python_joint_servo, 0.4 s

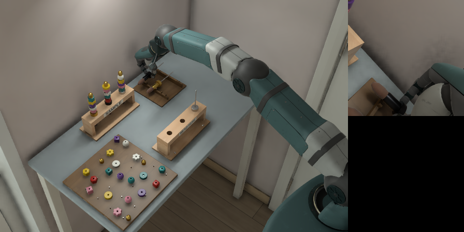R joints 1 70 39 39 -14, 834 -10 50, -7 -15 -99, 98 18 -9, 8, tips 16 30 124, 16 63 125, 7 44 66. Torso joints 581. Base. Camera -91 673 1090, 51 -44 -74, -64 -76 2
arm.servo_j([0.021, 1.219, 0.681, 0.677, -0.250])
arm.gripper.move(0.008)
arm.move_thumb(0.016, 0.030, 0.124)
arm.move_index(0.016, 0.063, 0.125)
arm.move_middle(0.007, 0.044, 0.066)
torso.move(0.581)
base.move(0.000, 0.000, 0.000)

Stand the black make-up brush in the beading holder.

arm.servo_j([-0.002, 0.932, 1.189, 0.319, -0.432])
arm.gripper.move(0.000)
arm.move_thumb(0.016, 0.041, 0.120)
arm.move_index(0.017, 0.051, 0.121)
arm.move_middle(0.007, 0.045, 0.062)
